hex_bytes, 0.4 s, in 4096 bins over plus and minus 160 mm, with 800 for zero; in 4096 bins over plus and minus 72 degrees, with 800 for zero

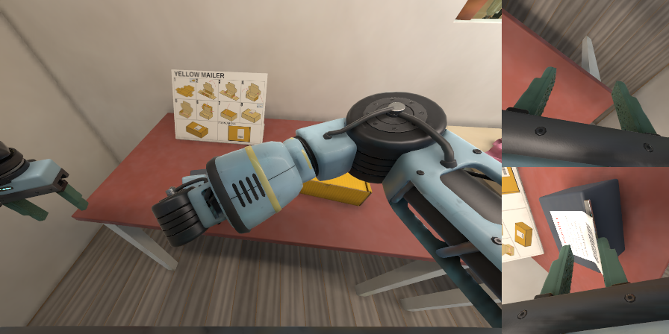R -127 389 273, -10 71 70, 10 71 -70, 30. L -428 338 194, -1 100 -1, -94 -1 -34, 68. Base. Head 0 46. Camera 494, 0 72 69, 100 0 0

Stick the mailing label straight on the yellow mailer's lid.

8037F57F98017F680ACC780080080080080080062C800800800800800
